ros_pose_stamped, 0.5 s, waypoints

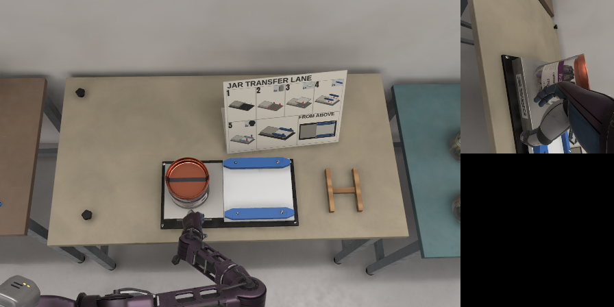R 355 -354 88, 8 -45 -89, 91 39 -11, 54, tips 12 6 104, 20 72 105, 6 72 105, -8 34 55, -18 33 50. Base. Camera -5 -386 1608, 37 -5 -93, -8 -100 3
pose: {position: {x: 0.3554, y: -0.3544, z: 0.0878}, orientation: {x: 0.525, y: 0.818, z: -0.171, w: 0.160}}
gripper: {position: 0.0538}
thumb: {thumb_x: 0.0125, thumb_y: 0.0060, thumb_z: 0.1042}
index: {index_x: 0.0202, index_y: 0.0724, index_z: 0.1051}
middle: {middle_x: 0.0057, middle_y: 0.0724, middle_z: 0.1050}
ring: {ring_x: -0.0083, ring_y: 0.0338, ring_z: 0.0552}
little: {little_x: -0.0182, little_y: 0.0333, little_z: 0.0497}
base: {forward: 0.0000, left: 0.0000, turn_left: 0.000}

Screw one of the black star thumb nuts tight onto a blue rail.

pose: {position: {x: 0.3731, y: -0.1535, z: 0.0759}, orientation: {x: 0.387, y: 0.910, z: -0.113, w: 0.092}}
gripper: {position: 0.0536}
thumb: {thumb_x: 0.0126, thumb_y: 0.0058, thumb_z: 0.1041}
index: {index_x: 0.0200, index_y: 0.0733, index_z: 0.1056}
middle: {middle_x: 0.0054, middle_y: 0.0727, middle_z: 0.1050}
ring: {ring_x: -0.0083, ring_y: 0.0340, ring_z: 0.0548}
little: {little_x: -0.0181, little_y: 0.0333, little_z: 0.0499}
base: {forward: 0.0000, left: 0.0001, turn_left: 0.000}
